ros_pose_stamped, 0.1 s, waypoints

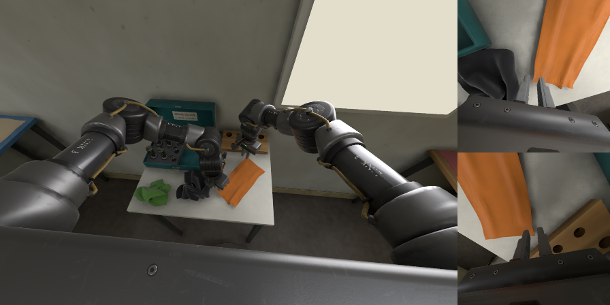R 598 -37 46, 0 5 -100, 55 84 4, 16. L 419 81 46, 0 -5 -100, -55 -84 5, 16. Base. Head 5 55. Camera 122 6 740, 57 5 -82, 9 -100 0
right_pose: {position: {x: 0.5984, y: -0.0371, z: 0.0464}, orientation: {x: -0.286, y: -0.958, z: -0.024, w: 0.008}}
right_gripper: {position: 0.0161}
left_pose: {position: {x: 0.4193, y: 0.0808, z: 0.0462}, orientation: {x: 0.958, y: -0.285, z: 0.007, w: 0.026}}
left_gripper: {position: 0.0161}
base: {forward: 0.0000, left: 0.0000, turn_left: 0.000}
head: {pan: 0.086, tilt: 0.959}

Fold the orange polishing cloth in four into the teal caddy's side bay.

right_pose: {position: {x: 0.5966, y: -0.0393, z: 0.0524}, orientation: {x: -0.298, y: -0.954, z: -0.024, w: 0.007}}
right_gripper: {position: 0.0190}
left_pose: {position: {x: 0.4233, y: 0.0812, z: 0.0522}, orientation: {x: 0.954, y: -0.298, z: 0.007, w: 0.026}}
left_gripper: {position: 0.0191}
base: {forward: 0.0001, left: 0.0000, turn_left: -0.001}
head: {pan: 0.102, tilt: 0.959}
